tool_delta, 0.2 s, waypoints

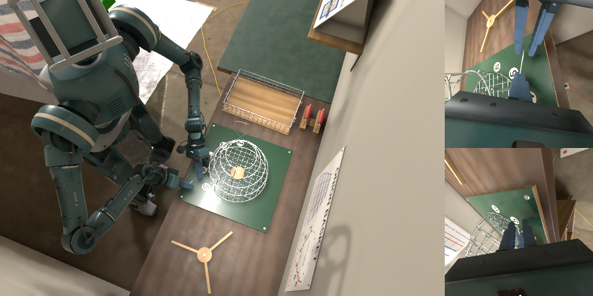R -98 1250 409, 71 70 -1, -63 64 44, 16. L -55 1254 454, 10 64 -76, -56 67 49, 0. Base. Camera 1297, 3 91 42, 100 -3 0

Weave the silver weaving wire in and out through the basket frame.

R500500493500500499502 L501500501500500500500 B500500500
